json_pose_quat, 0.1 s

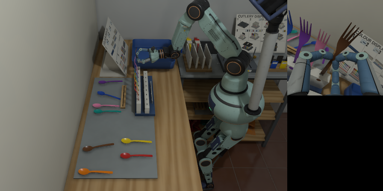R 566 -201 1040, 98 13 -15, 12 -99 -2, 6, tips 0 -14 132, 7 6 130, -7 6 130. Base. Camera 531 1266 1973, -1 -76 -65, -100 0 2
{"arm": {"position": [0.566, -0.201, 1.040], "rotation": [0.048, -0.758, -0.041, -0.649], "gripper": 0.006, "thumb": [0.000, -0.014, 0.132], "index": [0.007, 0.006, 0.130], "middle": [-0.007, 0.006, 0.130]}, "base": [0.000, 0.000, 0.000]}

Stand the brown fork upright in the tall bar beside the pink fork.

{"arm": {"position": [0.566, -0.201, 1.037], "gripper": 0.000, "thumb": [0.000, -0.009, 0.129], "index": [0.005, 0.003, 0.128], "middle": [-0.005, 0.002, 0.128]}}
